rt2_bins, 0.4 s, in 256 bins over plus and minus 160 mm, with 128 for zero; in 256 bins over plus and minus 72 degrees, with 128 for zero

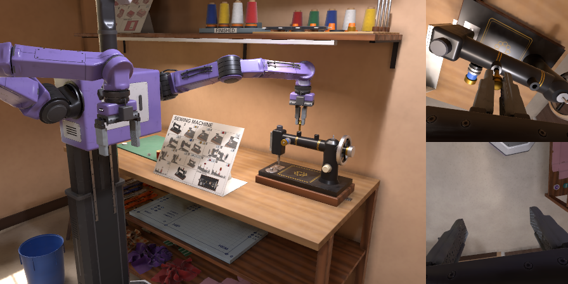R 368 -210 1154, 0 0 -100, 0 100 0, 94. L 500 619 1091, 0 0 -100, 97 25 0, 14. Base. Camera 1143 -769 1445, -60 74 -29, 78 63 1

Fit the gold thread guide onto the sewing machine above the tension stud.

0 128 128 128 128 128 128 0 128 128 123 128 128 128 255 128 128 128
